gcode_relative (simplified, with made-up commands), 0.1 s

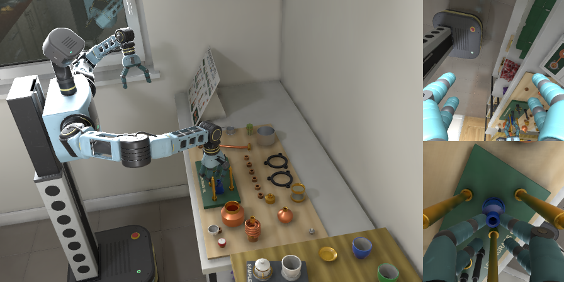R 536 -287 79, 2 0 -100, -90 -44 -1, 12, tips 19 -15 132, 19 14 132, -19 23 131, -19 -23 131. L 307 300 258, 5 -34 -94, 99 16 0, 99, tips 19 58 131, 19 -57 131, -19 -57 131, -19 57 131. Base. Camera 329 -1493 1110, 14 81 -57, 97 -22 -8

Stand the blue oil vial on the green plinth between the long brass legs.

T1 G91 G1 X-0.2 Y-0.2 Z-0.5 A0.0 B0.0 C0.0 S0.0
T2 G91 G1 X0.0 Y0.0 Z0.0 A0.0 B0.0 C0.0 S99.2
